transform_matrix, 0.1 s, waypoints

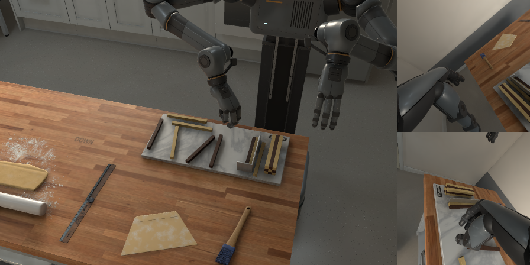R 516 -128 995, -4 -4 -100, 71 70 -6, 19, tips 17 29 123, 25 64 125, 6 64 125, -13 40 66. L 605 155 1171, 0 0 -100, -100 0 0, 96, tips 17 13 122, 29 -106 123, 6 -107 125, -18 -107 121. Base. Camera 1592 79 1979, -69 -20 -69, -27 96 -2
right matrix: -0.705 0.708 -0.043 0.516 0.709 0.704 -0.038 -0.128 0.004 -0.057 -0.998 0.995; gripper: 0.019; thumb: 0.017 0.029 0.123; index: 0.025 0.064 0.125; middle: 0.006 0.064 0.125; ring: -0.013 0.040 0.066
left matrix: 0.000 -1.000 -0.001 0.605 -1.000 0.000 -0.001 0.155 0.001 0.001 -1.000 1.171; gripper: 0.096; thumb: 0.017 0.013 0.122; index: 0.029 -0.106 0.123; middle: 0.006 -0.107 0.125; ring: -0.018 -0.107 0.121
base: 0.000 0.000 0.000

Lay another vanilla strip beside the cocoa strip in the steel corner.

right matrix: -0.093 0.994 -0.057 0.525 0.996 0.093 0.000 -0.190 0.006 -0.057 -0.998 0.995; thumb: 0.016 0.029 0.124; middle: 0.006 0.065 0.125
left matrix: 0.000 -1.000 0.000 0.605 -1.000 0.000 0.000 0.155 0.000 0.000 -1.000 1.170
base: 0.000 0.000 -0.001
